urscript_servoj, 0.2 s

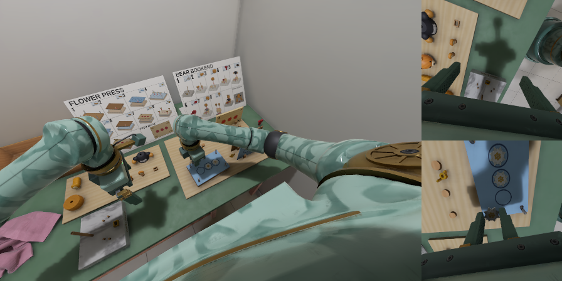R joints 44 24 -58 104 94 -131 10, 406 -111 916, 1 -1 -100, -99 -14 -1, 27. L joints 64 30 -67 122 124 -139 52, 356 103 1034, 0 0 -100, -100 -10 0, 110. Torso joints 411. Base. Camera 109 -35 1441, 54 -28 -79, -46 -89 0
servoj([0.7659, 0.4219, -1.0091, 1.8080, 1.6357, -2.2822, 0.1770]) # right
rq_move(192) # right
servoj([1.1186, 0.5234, -1.1731, 2.1235, 2.1648, -2.4259, 0.9123]) # left
rq_move(0) # left
set_torso([0.411])
set_base([0.000, 0.000, 0.0000])

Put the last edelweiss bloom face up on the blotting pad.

servoj([0.6877, 0.4669, -1.0145, 1.8575, 1.5693, -2.2337, 0.1143]) # right
rq_move(196) # right
set_base([0.000, 0.000, -0.0001])
